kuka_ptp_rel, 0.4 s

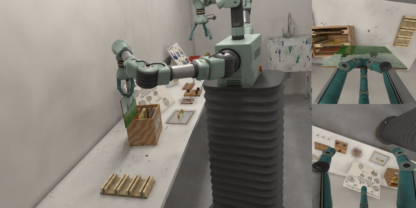R joints -8 127 24 97 -92 118 70, 371 -426 488, 0 0 -100, 0 100 0, 142, tips 0 -82 147, 71 41 147, -71 41 147. L joints 96 54 -76 94 -138 137 126, 506 343 335, 2 1 -100, -73 69 -1, 0, tips 0 6 145, 5 -3 145, -10 -6 146. Torso joints 478. Base. Camera -354 1520 786, 48 -81 -34, -87 -47 -13

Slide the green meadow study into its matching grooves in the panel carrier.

R: PTP_REL {A1 0.15, A2 0.08, A3 -0.05, A4 -0.07, A5 0.01, A6 0.15, A7 -0.15}
L: PTP_REL {A1 0.04, A2 -13.04, A3 0.13, A4 -0.04, A5 0.60, A6 -1.15, A7 15.82}
L: GRIP(21.2)
SET_torso({t1 -1.0})
